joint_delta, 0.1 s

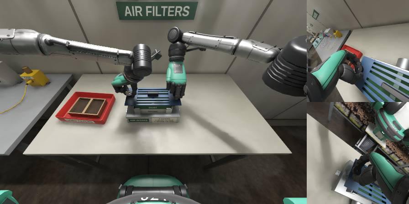R joints 103 22 -100 69 124 -110 -131, 479 -108 941, 0 0 -100, -100 0 0, 23, tips 15 28 124, 24 66 125, 6 66 124, -10 40 64, -21 39 58. L joints 117 28 -110 111 75 -101 134, 479 107 943, 1 1 -100, -58 -82 -1, 23, tips 15 -27 124, 23 -65 125, 6 -66 124, -10 -40 65, -21 -39 58. Torso joints 227. Base. Head 0 41. Camera 147 0 1273, 65 0 -76, 0 -100 0

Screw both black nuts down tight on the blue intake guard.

R492576513547558620718485t504536485i497482494m500484493r500500497l501500498 L527591470598395641290485t505463483i498517494m500516493r500500497l501499497 T501 B500500500
